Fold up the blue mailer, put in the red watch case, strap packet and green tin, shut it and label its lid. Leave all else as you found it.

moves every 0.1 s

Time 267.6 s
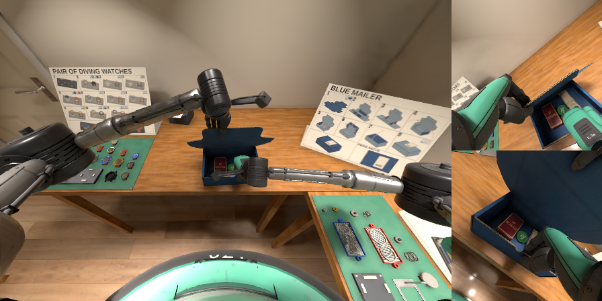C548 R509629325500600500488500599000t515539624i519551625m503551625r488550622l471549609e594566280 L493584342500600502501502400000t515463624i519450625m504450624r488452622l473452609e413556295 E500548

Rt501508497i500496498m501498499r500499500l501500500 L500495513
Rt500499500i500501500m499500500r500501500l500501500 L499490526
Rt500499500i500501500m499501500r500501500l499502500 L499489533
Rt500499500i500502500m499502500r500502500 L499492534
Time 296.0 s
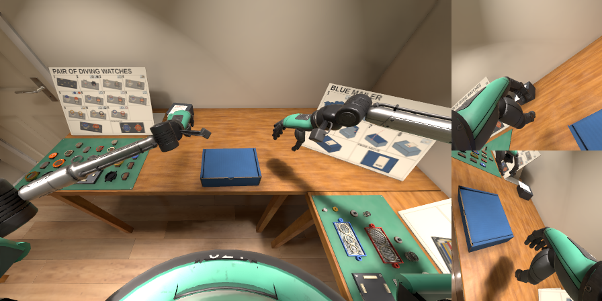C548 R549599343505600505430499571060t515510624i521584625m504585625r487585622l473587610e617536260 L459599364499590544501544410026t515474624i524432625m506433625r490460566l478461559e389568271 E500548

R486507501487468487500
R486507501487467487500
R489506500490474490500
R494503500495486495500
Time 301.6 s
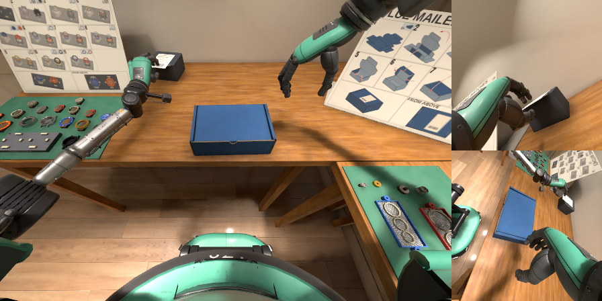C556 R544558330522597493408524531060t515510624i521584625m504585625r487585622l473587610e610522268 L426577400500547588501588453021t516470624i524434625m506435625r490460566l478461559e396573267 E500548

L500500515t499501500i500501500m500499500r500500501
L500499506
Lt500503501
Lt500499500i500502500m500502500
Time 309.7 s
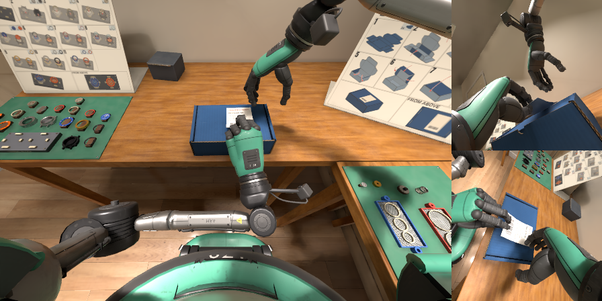C556 R524566332523597492408525530060t515510624i521584625m504585625r487585622l473587610e601523279 L506572317482534592509594467000t515459623i523449625m506448625r490457556l478458550e432595261 E500548

R464511496e480497517
R464517496e481500516
R479519498
R492520499
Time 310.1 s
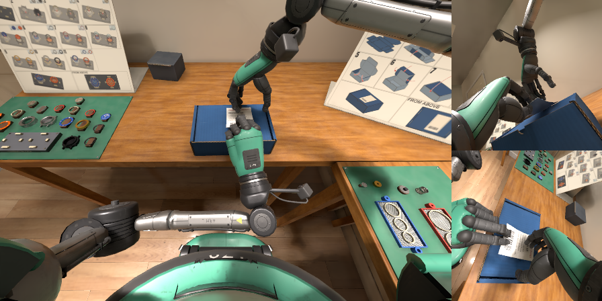C556 R514571331524597492408525530060t515510624i521584625m504585625r487585622l473587610e595523284 L506572317482534592509594467000t515459623i523449625m506448625r490457556l478458550e433595261 E500548

R497519499500500501500
R499513500
hold
hold
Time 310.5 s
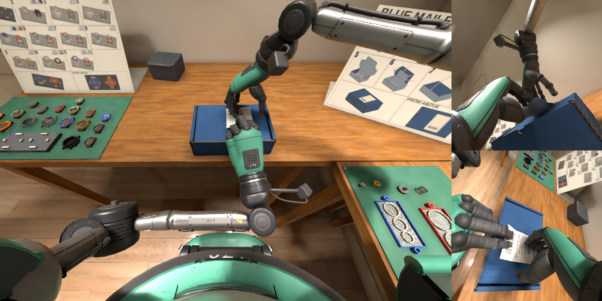C556 R512576331522597493408523530058t515510624i521582625m504584625r487585622l473587610e594525285 L506572317482534592509594467000t515459623i523449625m506448624r490457556l478458550e432595261 E500548

Ri500504500 L500499500
Rm501501500
Lt500494498i500504499m500503499
Ri499505501m501502500 Lt501500500i500499500m500501500
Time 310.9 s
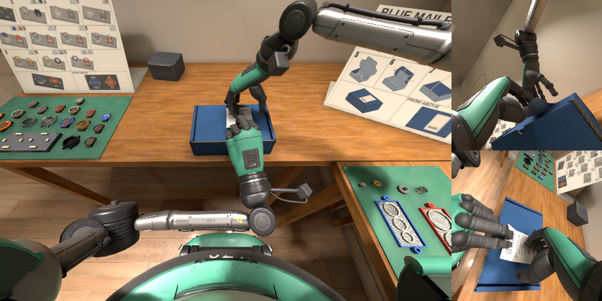C556 R512576331522597493408523531058t515509624i521582625m504584625r487585622l473587610e595526285 L506572317482534592509594467000t515460623i523449625m506448625r490457556l478458550e432595261 E500548

Ri499506501 Lt500501500m500499500
Lt500501500i500498500m500498500
Ri499507500 Lt500501500i500497500m500497500
Rm500501501 Lt500501499i500497500m500497500
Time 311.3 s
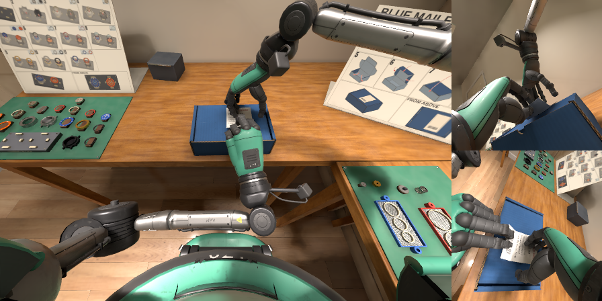C556 R512576331522597493408523530059t515509624i521582625m505584625r487585622l473587610e595526285 L506572317482534592509594467002t515464624i523447625m506446625r490457556l478458550e432595261 E500548

Ri499507500 Lt500506499i500491500m500492500r500502503l500502503
Ri499508500m499501501 Lt500507499r500501503l500501503
Lt500507500i501494501m500494501r500502506l501502505
Ri500508500 Lt501504500r500501504l501501503
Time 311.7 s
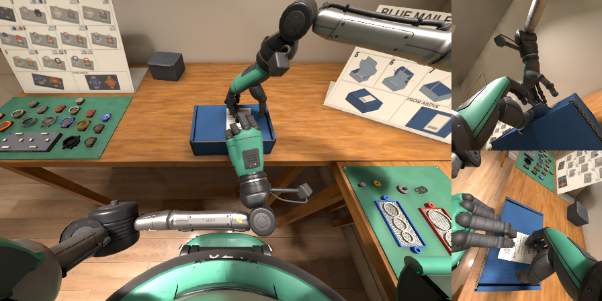C556 R512576331522597493408523530059t515509624i520583626m504584625r487585622l473587610e595526285 L506572317482534592509594467019t515472624i523438625m506438625r490458560l478460554e432595261 E500548

Li500499500m500499500r500500503
Li500499500r500500502l500500502
Ri501508500 Lt501499501r500500502
Rm500502501 Lr500500502
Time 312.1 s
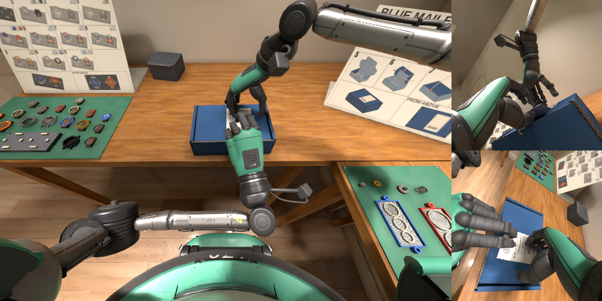C556 R512576331522597493408523530060t515509624i520584626m504584625r487585622l473587610e595526285 L506572317482534592509594467022t515474624i524437625m506437625r490459564l478461557e432595261 E500548

L501500497t501501500i500498500m500498500r500500502l501500502
L502500490t501501500
Ri501507499 L503499484r500501501
L505499479e507509483
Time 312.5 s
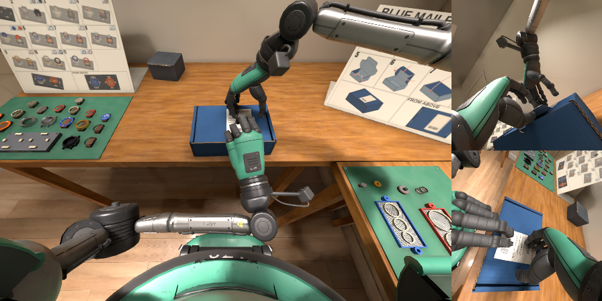C556 R512576331522597493407523530060t515509624i522586626m504583626r487585622l473587610e595525284 L506572314482534592509594467025t515475625i524435625m506435625r490459566l479461559e433596260 E500548

Rm499503500 L505498481e507510481
Ri499504500 Lt500497499e505506487
L501499497t500497500
Ri499501500 Lt499498500
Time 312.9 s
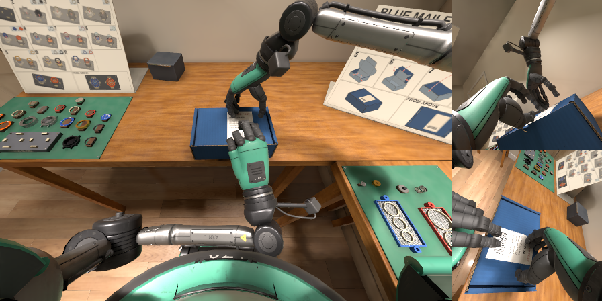C555 R512576331522597493408523530062t515509624i521588625m504585625r487585622l473587610e595526285 L507571309482534592509594467023t516473624i524435625m506435625r490460566l479461559e434598255 E500548

hold
Ri499500500
hold
Ri499499501 L500501501
Rm501502501 L500501502
Ri499498501
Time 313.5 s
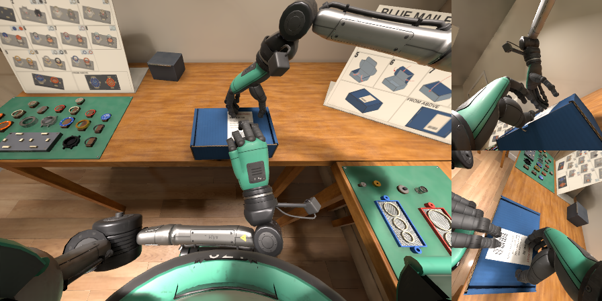C556 R511576331522597493407523530061t515509624i521587626m504585625r487585622l473587610e595526285 L507572309482534592509594467022t515472624i524435625m506435625r490460566l479461559e435598255 E500548

hold
Ri499498500
Ri499498500
R502505502i499497500m500502500
R502505509
R502505517m500502500
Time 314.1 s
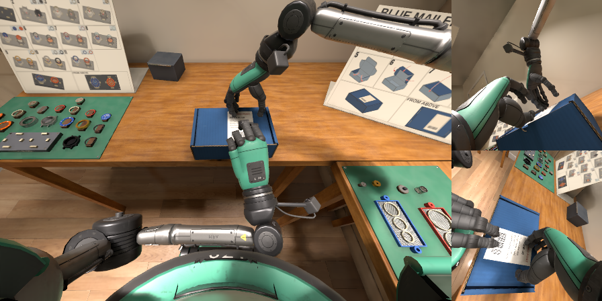C555 R511576333522597493407523530059t515509624i521583626m504584625r487585622l473587610e594526286 L507572310482534592509594467022t515472624i524435625m506435625r490460566l479461559e435598255 E500548

R502505523
R501505525
R501505525i499503500
R500505524i499504500
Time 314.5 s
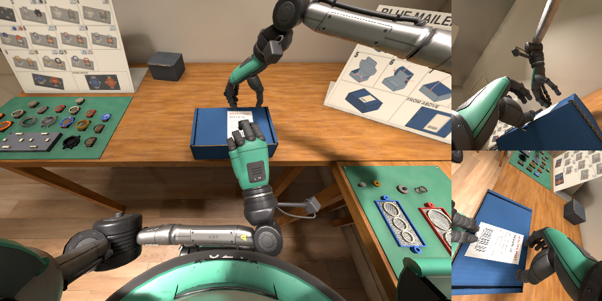C556 R511576342522597492407523530058t515509624i521579625m504586625r487585622l473587610e590527289 L507572310482534592509594467022t515472624i524435625m506435625r490460566l479461559e435598255 E500548

R501505524i499506499m499501500e485498509
R501505523i499507500m500499500
R501503516m500498500
Ri501500500
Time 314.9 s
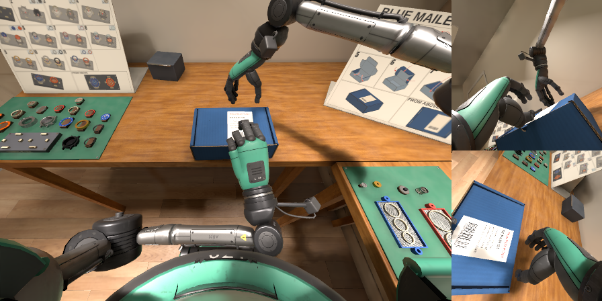C556 R511578349523597492408525530061t515509624i520586625m504585625r487585622l473587610e585527291 L507572309482534592509594467022t515472624i524435625m506435625r490460566l479461559e435598254 E500548

hold
hold
hold
R500484500 L500490500t500502500i500498500m500498500
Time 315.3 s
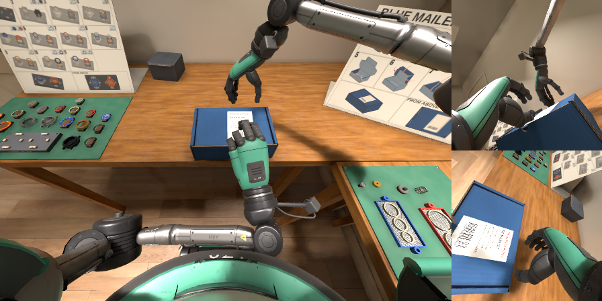C556 R512577349523597492408525530060t515509624i521585625m504584625r487585622l473587610e585526291 L507572310482534592509594467022t515472624i524435625m506435625r490460566l479461559e434598255 E500548

R500470500 L500481500
R499472500 L500482499m500498500
hold
hold
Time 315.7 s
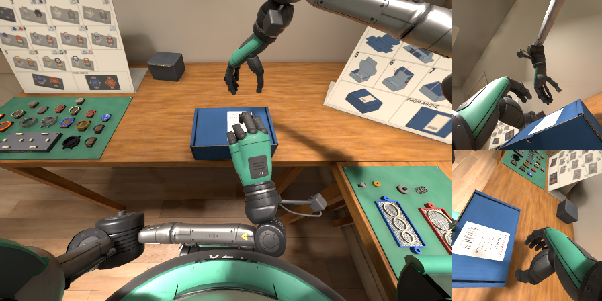C556 R511569349523597492408525530060t515509624i521585625m504584625r487585622l473587610e584523291 L507566309482534592509594467026t515474624i524433625m506433625r490460566l479461559e436598256 E500548

L500500501
R500500500
hold
hold
L500499499
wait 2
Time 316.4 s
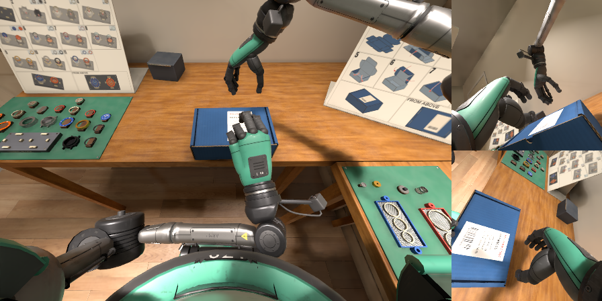C556 R511569349523597492408525530060t515509624i521585625m504584625r487585622l473587610e584523291 L507566309482534592509594467026t515474624i524433625m506433625r490460566l479461559e436598256 E500548

L500500499
hold
hold
B496500500
B483499500
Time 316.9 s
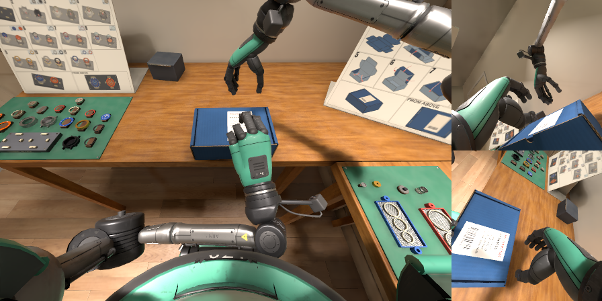C556 R511569349523597492408525530060t515509624i521585625m504584625r487585622l473587610e584523291 L507566309482534592509594467026t515474624i524433625m506433625r490460566l479461559e436598255 E500548

B467499500
B455498500
B453499500
B459498501
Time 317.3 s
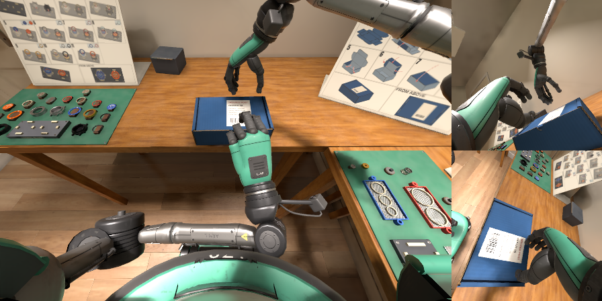C555 R511569349523597493408524530060t515509624i521585625m504584625r487585622l473587610e584524292 L507566309482534592509594467026t515474624i524433625m506433625r490460566l479461559e436598256 E500548

B475499500
R499504506
hold
hold
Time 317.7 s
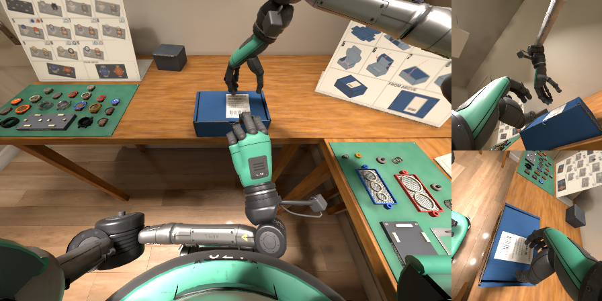C556 R511569349523597492408525530060t515509624i521585625m504584625r487585622l473587610e584523291 L507566309482534592509594467026t515474624i524433625m506433625r490460566l479461559e436598255 E500548

hold
hold
hold
hold
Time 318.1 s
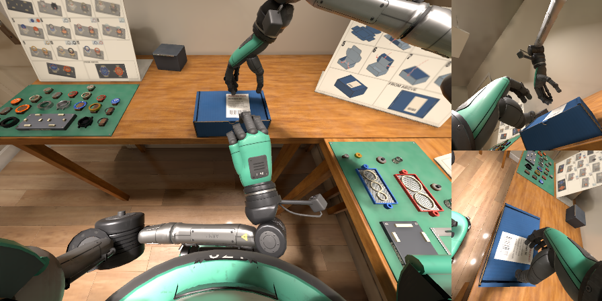C555 R511569349523597493408524530060t515509624i521585625m504584625r487585622l473587610e584524292 L507566309482534592509594467026t515474624i524433625m506433625r490460566l479461559e436598256 E500548

hold
hold
hold
R495501481
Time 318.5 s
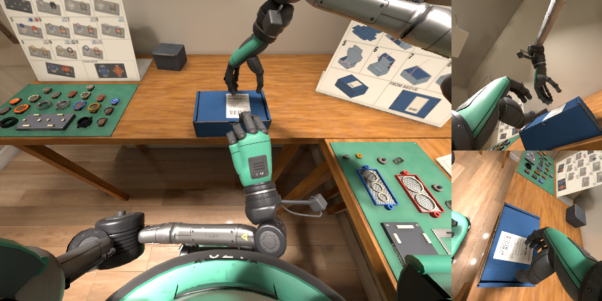C556 R511569349523597492408525530060t515509624i521585625m504584625r487585622l473587610e584523291 L507566309482534592509594467026t515474624i524433625m506433625r490460566l479461559e436598255 E500548

R490504465
R489508460
R491512467
R495516480
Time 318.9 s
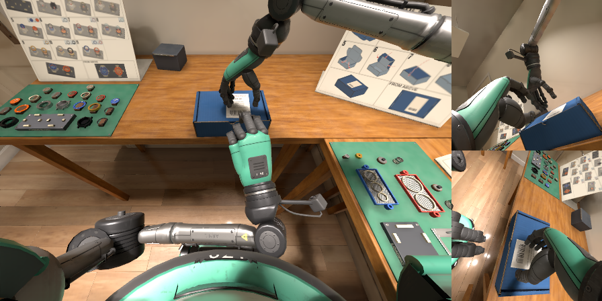C556 R507572335523597493408524530060t515509624i521585625m504584625r487585622l473587610e589525289 L507566309482534592509594467026t515474624i524433625m506433625r490460566l479461559e436598256 E500548

R500518492e505504497
R510513499
R519505501
R525501501
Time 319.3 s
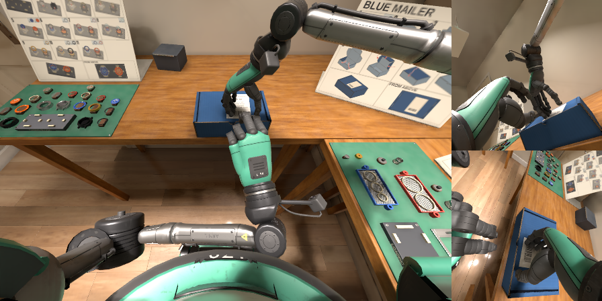C556 R510577333523597493408524530060t515509624i521585625m504584625r487585622l473587610e593526286 L508566309482534592509594467026t515474624i524433625m506433625r490460566l479461559e436598256 E500548

R526501502
R523501506
R517501510m500501500
R509500517
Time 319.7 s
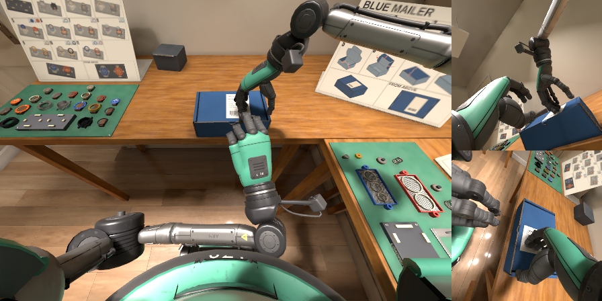C555 R519577335523597493408524530060t515509624i521585625m504584625r487585622l473587610e597527283 L507566309482534592509594467026t515474624i524433625m506433625r490460566l479461559e436598256 E500548

R502501521
R491501518i499499501
R483501511i499500501e486496510
R476501504
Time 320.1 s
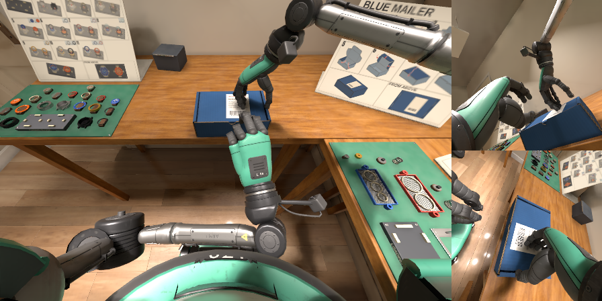C556 R517577342523597492408524530058t515509624i521581626m504583625r487585622l473587610e592527287 L507566309482534592509594467026t515474624i524433625m506433625r490460566l479461559e436598256 E500548

R474501501i500504500
R475501502i500505500m500502501
R479501507i500505500
R486501514i500505500
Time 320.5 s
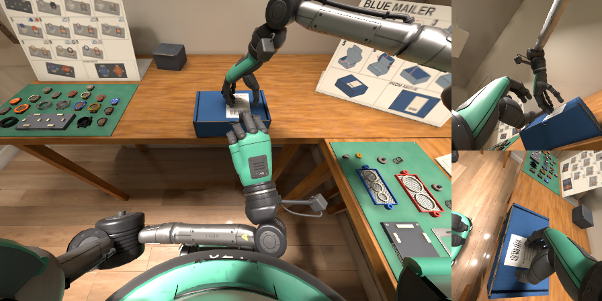C556 R508576343523597492408524530058t515509624i521582626m504583625r487585622l473587610e585526291 L507566309482534592509594467026t515474624i524433625m506433625r490460566l479461559e436598256 E500548

R494502521i500505500m500503501
R504502521i501505500
R512502516m499503501
R520503509
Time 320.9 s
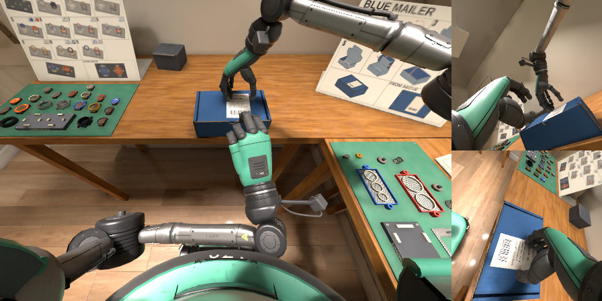C556 R508576350523597492408524530061t515509624i522586626m504584626r487585622l473587610e582527293 L508566309482534592509594467026t515474624i524433625m506433625r490460566l479461559e436598256 E500548

R525503505m499502500e513499493
R528504502500501499500i499499500
R526504501i499497500
R517504500m500499500
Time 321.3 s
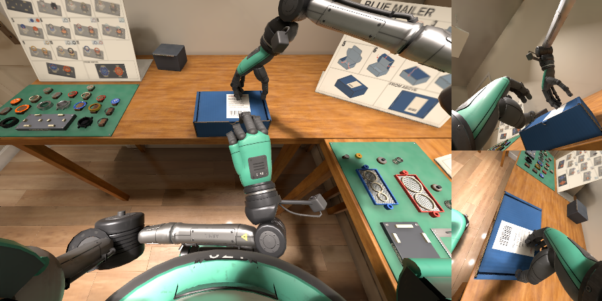C555 R518576352522597493408523531063t515509624i521588625m503587625r487585622l473587610e587527290 L507566309482534592509594467026t515474624i524433625m506433625r490460566l479461559e436598256 E500548

R508503500i499496500
R503503500m500498500
Ri500496500
Rm500498501
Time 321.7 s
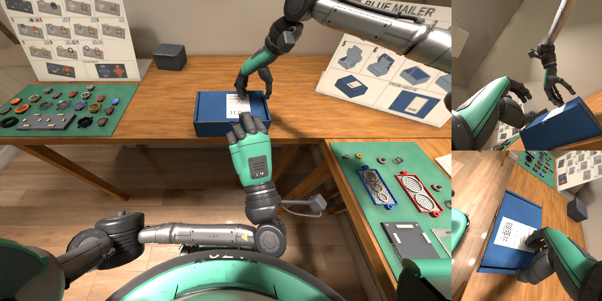C556 R519576352522597493408523531061t515509624i521585625m504585625r487585622l473587610e588527289 L508566309482534592509594467026t515474624i524433625m506433625r490460566l479461559e436598256 E500548

R505492499
R511472497
R522458494i500501500
R535461490m500500499e521485484
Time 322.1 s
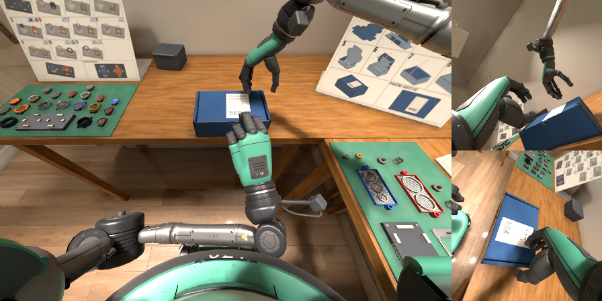C556 R524567350523597493408524531059t515509624i521583625m504584626r487585622l473587610e591524287 L508566309482534592509594467026t515474624i524433625m506433625r490460566l479461559e436598255 E500548

R546471487e527490479
R550475487e527493477
R551476487e526495475
R551476487
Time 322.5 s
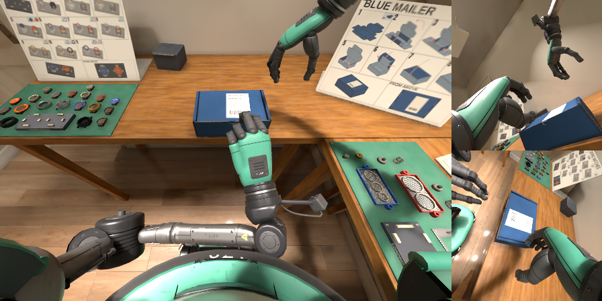C556 R543556345523597493408524531060t515509624i521584625m504584625r487585622l473587610e602521278 L507566309482534592509594467026t515474624i524433625m506433625r490460566l479461559e436598255 E500548

R540481488
R521490494
hold
hold
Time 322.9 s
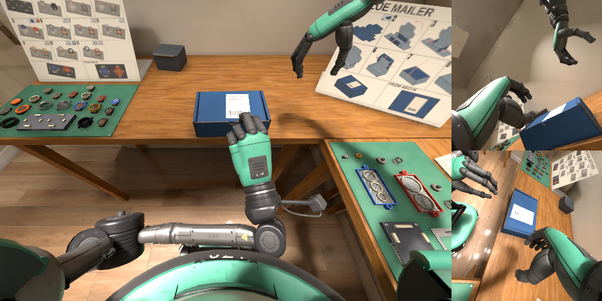C555 R553552343523597492408524531060t515509624i521584625m504584625r487585622l473587610e606521273 L507566309482534592509594467026t515474624i524433625m506433625r490460566l479461559e436598256 E500548

hold
hold
hold
hold
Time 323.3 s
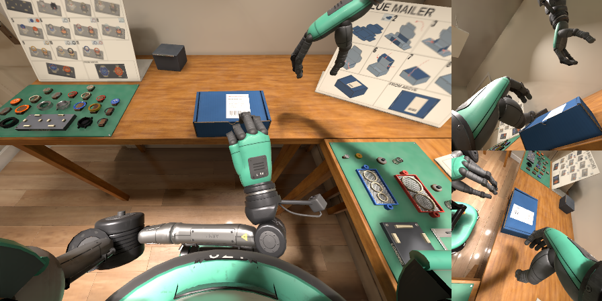C556 R553552343523597492408524531060t515509624i521584625m504584625r487585622l473587610e606521273 L507566309482534592509594467026t515474624i524433625m506433625r490460566l479461559e436598256 E500548

hold
hold
hold
hold
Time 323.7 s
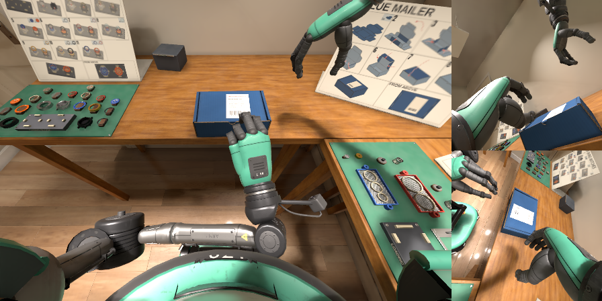C556 R553552343523597492408524531060t515509624i521584625m504584625r487585622l473587610e606521273 L507566309482534592509594467026t515474624i524433625m506433625r490460566l479461559e436598255 E500548

hold
hold
hold
hold
